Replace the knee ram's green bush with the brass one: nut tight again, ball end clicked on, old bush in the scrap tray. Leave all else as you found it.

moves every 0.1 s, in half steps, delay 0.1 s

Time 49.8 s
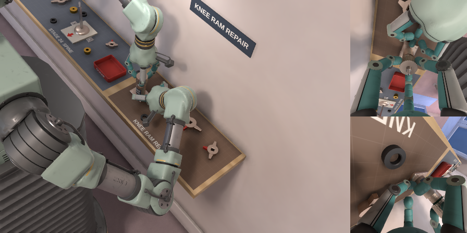C552 R506742456462572558459431559017t500511640i516510609m484509609e513724358 L500722462500600500506500400032t500524646i521488645m480489645e445632493

L499476503
L499452503
L497432503499502498500i480515488m519512490
L492434501501508497500
L477454501506534489500
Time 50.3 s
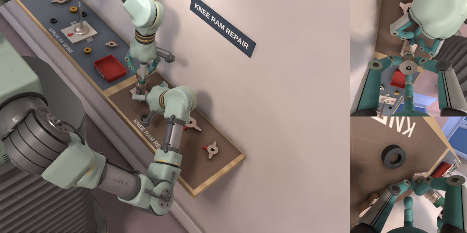C552 R506742456462572558459431559017t500511640i516510609m484509609e513724358 L500714462500600500505500400032t500524646i521488645m480489645e442626493

L461480501512562482500
L444506502515588474500
L436520503515600474500
L438538502511606489500
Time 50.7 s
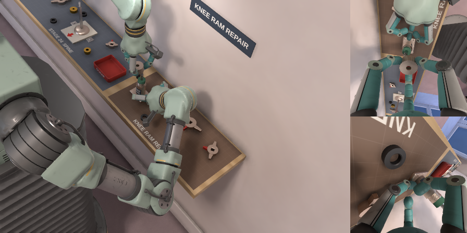C552 R506742456462572558459431559017t500511640i516510609m484509609e513724358 L493711463513599505468509406032t500524646i521488645m480489645e433626501

L443550505506608508500
L451564503504608524500e493578529
L458572503504602529500
L466576501502582525500
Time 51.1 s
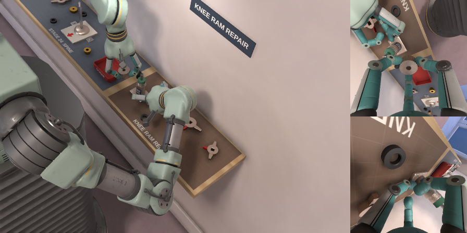C552 R506742456462572558459431559017t500511640i516510609m484509609e513724358 L483720463510599500417509445032t500524646i521488645m480489645e429638507

L472574501503556516500
L483572501501528508500
L492568501
L498556501
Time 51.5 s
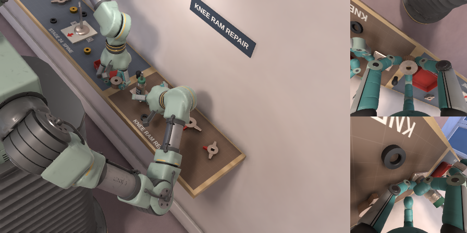C552 R506742456462572558459431559017t500511640i516510609m484509609e513724358 L479735463501600500403500475032t500524646i521488645m480489645e432649508

L500540500500502500500t500487494i484512491m514509493
L501522502t500495498i494504498m505503498
Lt500501500i501500500m499500500
Lt500502500i502499500m498499500
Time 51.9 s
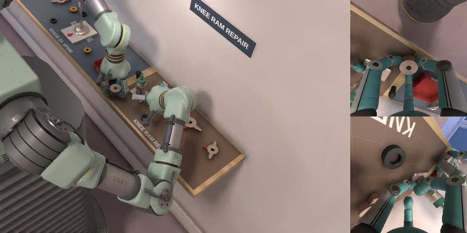C552 R506742456462572558459431559017t500511640i516510609m484509609e513724358 L479740463501600500403500476033t500525646i522488645m480489645e432653507

Lt500503500i502498500m498498500
Lm498499500
Li501499500
Lt500501500m498499500
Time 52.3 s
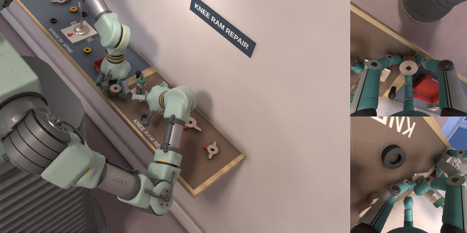C552 R506742456462572558459431559017t500511640i516510609m484509609e513724358 L479740463501600500403500476040t500528646i524486646m477487645e432653507

L500494500t500502501i502499501m498498501
L500474500m498498501
L503448501501500497500m498499501
L516422497505500485500t500501500
L530404494506498469500
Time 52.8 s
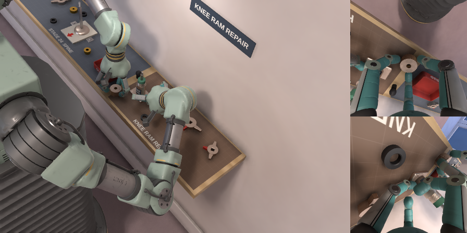C552 R506742456462572558459431559017t500511640i516510609m484509609e513724358 L480733463503600501403503476044t500530647i526485646m474485646e431647508

L547390489510496452500e479438502
L557386487511496445500e479444502
L555402487511496450500
L544424490509496459500
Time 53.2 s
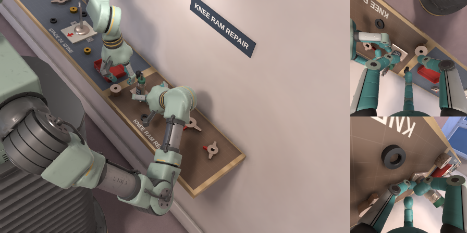C552 R506742456462572558459431559017t500511640i516510609m484509609e513724358 L488716461529596507408529475044t500530647i526485647m474485646e428637508

L524456496505498476500
hold
hold
L501500502
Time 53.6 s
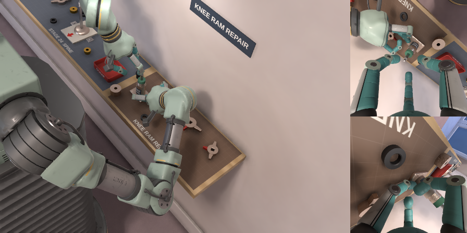C552 R506742456462572558459431559017t500511640i516510609m484509609e513724358 L493709460542590510413543475044t500530647i526485647m474485646e428634507

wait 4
L501502502
hold
hold
hold
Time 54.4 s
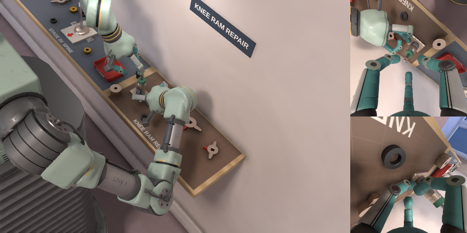C552 R506742456462572558459431559017t500511640i516510609m484509609e513724358 L493709460542590510413543475044t500530647i526485647m474485646e428635507

L511508506496500517500
L524518510493500535500t500496499i495503499m505503499
L539528514487498556500t500497500i498501500m502501500
L543534514484500564500t500495499i493504498m506503498
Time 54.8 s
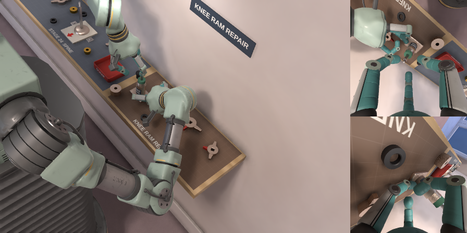C552 R506742456462572558459431559017t500511640i516510609m484509609e513724358 L496712461525596507407526474039t500528646i523487646m477487646e433634504

L535540511485500552500t500500501i501499501m499499501
L522544506490500533500t500498501i498501501m502501501
L508548503495500515500t500496501i498501501m502501501
L501548502t500495500i496502500m504502500
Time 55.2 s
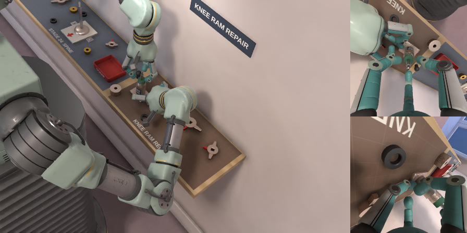C552 R506742456462572558459431559017t500511640i516510609m484509609e513724358 L500721462500600500404500473033t500524647i521488647m479488647e443640497

L499534503t500494500i495503500m505503500
Lt500495500i495503500m504503500
Lt500498499i498501499m502501499
Lt500494497i492504496m507504496
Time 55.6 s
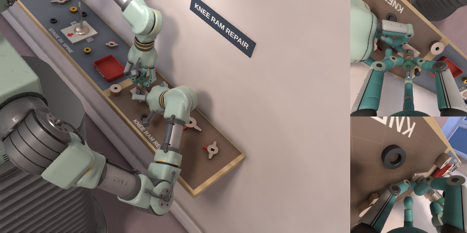C552 R506742456462572558459431559017t500511640i516510609m484509609e513724358 L500724462500600500404500473024t500520647i517490647m482490647e443643497

Lt500489495i487508493m513507493
Lt500486494i483510491m517509491
hold
Lm516509492
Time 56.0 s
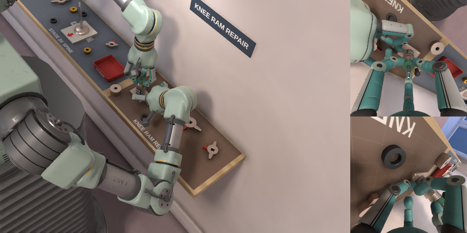C552 R506742456462572558459431559017t500511640i516510609m484509609e513724358 L500724462500600500404500473020t500518646i516491646m484491645e443643497

hold
Li484510491
hold
hold
hold
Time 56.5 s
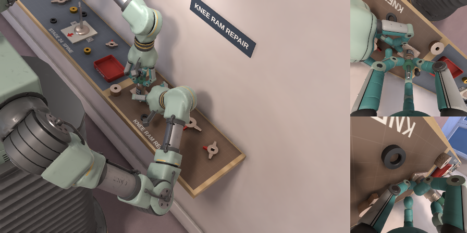C552 R506742456462572558459431559017t500511640i516510609m484509609e513724358 L500724462500600500404500473020t500518646i516491646m484491646e443643497

L501478502
L501458502
L501436502
L496432502
L486436508503496492500
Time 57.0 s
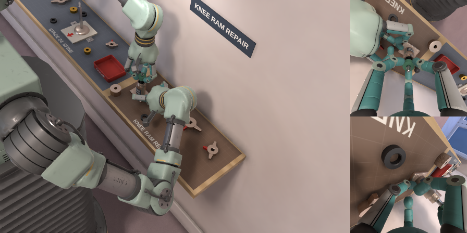C552 R506742456462572558459431559017t500511640i516510609m484509609e513724358 L500717462500600500404500473020t500518646i516491646m484491646e442636497

L471450519506490482500
L446472536510480463500e414472558
L420492551513472449500e383488578
L401518559511464450500
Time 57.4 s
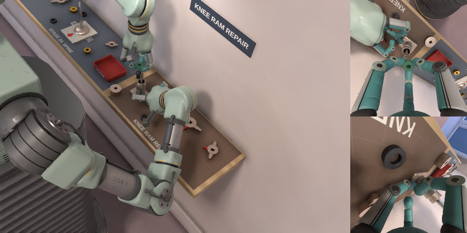C552 R506742456462572558459431559017t500512640i516510609m484509609e513724358 L495709466514599505407515466020t500518646i516491646m484491646e429630505

L392538563508460462500
L396558562503458477500
L400566562502458484500
L416560553500466489500
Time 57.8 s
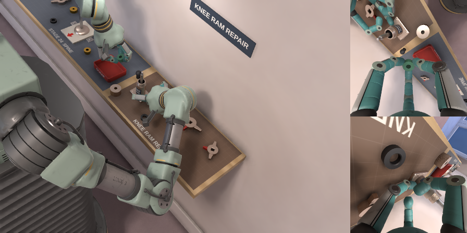C552 R506742456462572558459431559017t500511640i516510609m484509609e513724358 L475717479534593517426538445020t500518646i516491646m484491646e411636516

L435548541499474494500
L461530525500484496500
L481516512
hold
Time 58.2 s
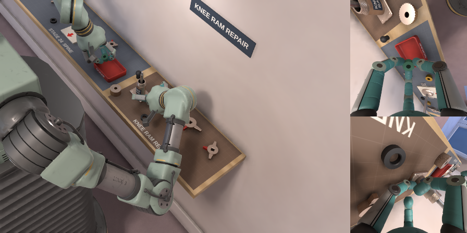C552 R506742456462572557459431559017t500511640i516510609m484509609e513724358 L466724484535591521434540436020t500518646i516491646m484491646e402643520

hold
hold
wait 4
L509504507493500514500
L520512516484500529500
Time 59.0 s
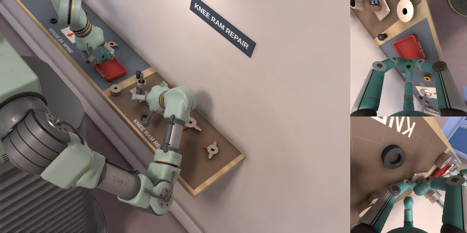C552 R506742456462572558459431559017t500511640i516510609m484509609e513724358 L466724485533592521434539436020t500518646i516491646m484491646e403642520

L532520523474498546500
L539526525465498552500
L535530520470500543500
L524536511478500529500
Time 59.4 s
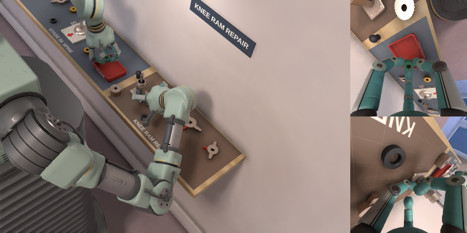C552 R506742456462572558459431559017t500512640i516510609m484509609e513724358 L471729488506600504428508431020t500518646i516491646m484491646e412641516

L509542507
L502544504496500506500
L499540503
L500532500t500491496i488508494m512506495
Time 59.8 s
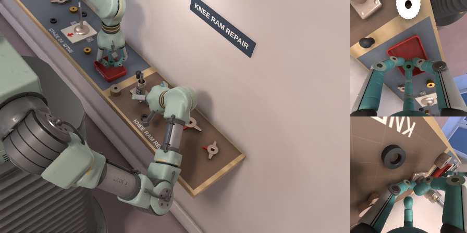C552 R506742456462572558459431559017t500511640i516510609m484509609e513724358 L472736489500600500427500431020t500518646i516491646m484491646e416646516

Lt500497498i496503498m504502498
Lt500501500i501500500m499500500
L501500502t500502500i502499500m498499500
Lt500502500i502499500m498499500
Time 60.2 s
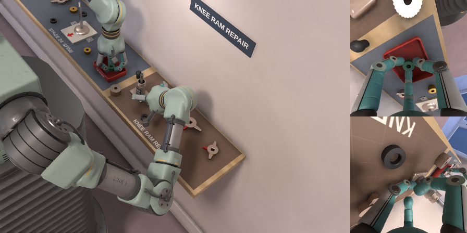C552 R506742456462572558459431559017t500511640i516510609m484509609e513724358 L472739489500600500427500431024t500519646i517490646m483490646e416648516

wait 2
Lt500502500i501499500
L500496500500502500500m499499500
L500478500i501499500
L496456502501500497500t500505500i504497500m495497500
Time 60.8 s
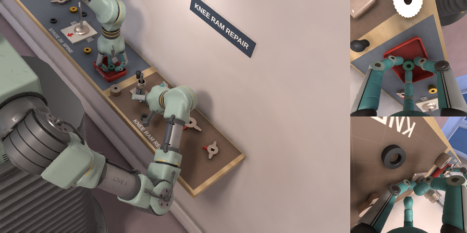C552 R506742456462572558459431559017t500511640i516510609m484509609e513724358 L472738489500600500427500432029t500523646i519489646m481489646e416647516

L482440510507498491500i505497500
L460438519516498480500t500504500
L428450535529498466500
L400462545537496458500e354496534
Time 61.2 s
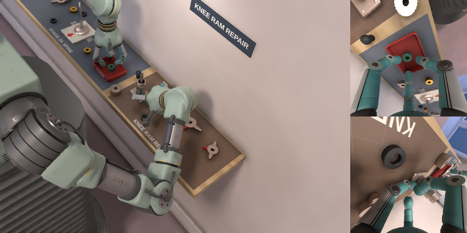C552 R506742456462572558459431559017t500511640i516510609m484509609e513724358 L467728492510599509428513432039t500527646i524486646m477486646e406639518

L387478550533494466500e350512527
L389490551523494482500e362518517
L412500544516496496500e393526509
L434502534509496501500e416532503
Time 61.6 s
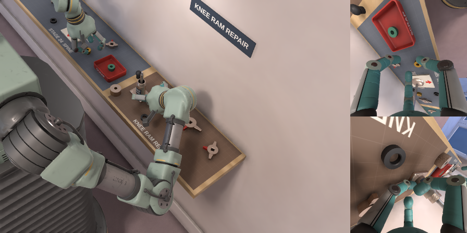C552 R506742456462572557458431559017t500511640i516510609m484509609e513724358 L448725501525594525434535433039t500527646i524486646m476486646e380642522

L464504517505498502500e453524502
L484500509e478510500
hold
hold
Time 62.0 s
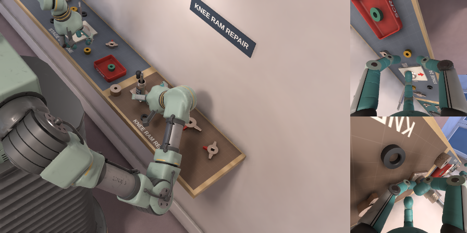C552 R506742456462572557458431559017t500511640i516510609m484509609e513724358 L443725504524593528435537434039t500527646i524486646m476486646e374645522

hold
L509516511488500512500
L518534521473500524500
L527552532461500536500
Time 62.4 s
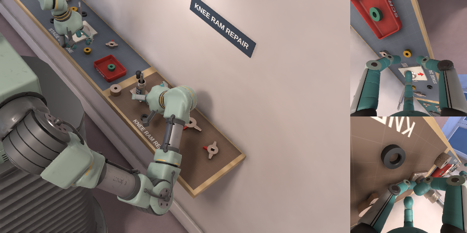C552 R506742456462572558459431559017t500511640i516510609m484509609e513724358 L443727504520595524433532432039t500527646i524486646m476486646e376645523

L531558532456500538500t500497500i497502500m503502500
L525556524466500527500t500493500i494504500m506503500
L516550513480500515500t500497500i495503499m504503499
L504532505i498501500m501501500
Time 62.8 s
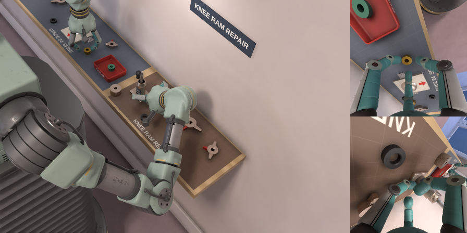C552 R506742456462572557459431559017t500511640i516510609m484509609e513724358 L448737509501600502430502429031t500523646i521488646m480488646e387648523

Lt500496500i496502500m503502500
Lt500496501m503501501
L500500500m503502501
Lt500499499i497502499m502501499
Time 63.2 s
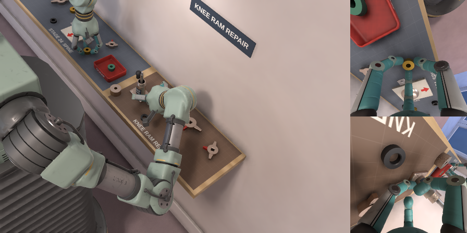C552 R506742456462572558459431559017t500511640i516510609m484509609e513724358 L448740509500600500430500429025t500520647i518490647m483490646e387649523

Lt500495497i493504496m506504496
Lt500494497i492505496m507504496
Lt500493497i491506496m508504496
Lt500492496i490506495m509505495
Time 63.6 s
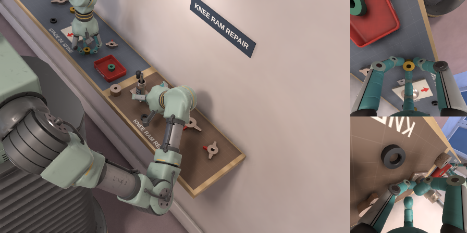C552 R506742456462572558459431559017t500511640i516510609m484509609e513724358 L448740509500600500430500429022t500520646i516490646m484491645e387650523

Li491506495
Lm509505496
L502494499
L502474499
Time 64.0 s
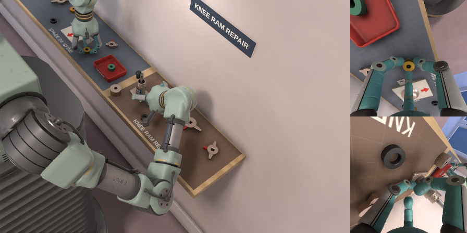C552 R506742456462572558459431559017t500511640i516510609m484509609e513724358 L448740509500600500430500429021t500519645i516491645m484491645e387649523

L504450498
L510430493
L521422482501500497500
L546424459503500492500
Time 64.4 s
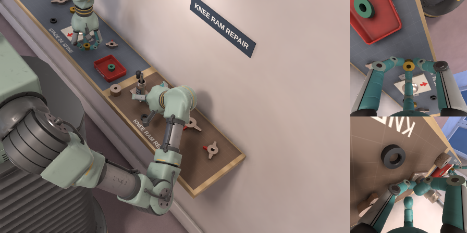C552 R506742456462572557459431559017t500511640i516510609m484509609e513724358 L449732508500600500430500429021t500519645i516491645m484491645e387643522

L569428438505500487500t500491496i490508494m510506495
L587432419508500483500t500490495i488509493m512507494
L596434414508500483500t500488495i486510492m514508493
L599436410507500482500
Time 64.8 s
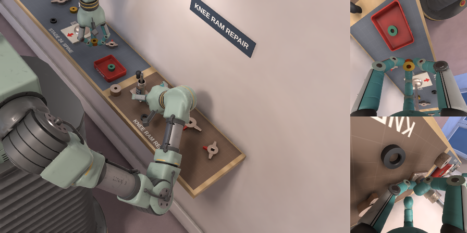C552 R506742456462572557459431559017t500511640i516510609m484509609e513724358 L463718496509599505430510429021t500519645i516491645m485491645e398634519

L601438411507500482500t500492497i491506496m508504497
L602446409
L604456408m508505496
L606472407494500511500i491507495
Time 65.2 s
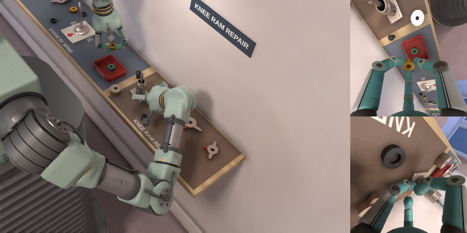C552 R506742456462572558459431559017t500511640i516510609m484509609e513724358 L481708480517598509432518429021t500519646i516491646m484491646e416626511

L606484412490500522500i490507494m509506495
L593498423486500528500i491507495m508505496
L574508438486500523500
L544520462491500515500
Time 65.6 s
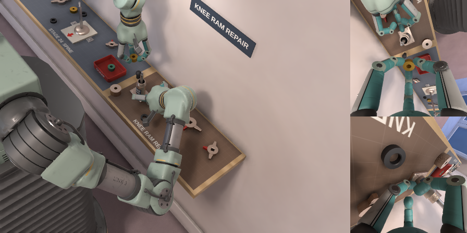C552 R506742456462572558459431559017t500511640i516510609m484509609e513724358 L497707465502600502430503428021t500519646i516491645m484491645e438626497

L523526482
L507522495
L503510501499502498500
L499502503
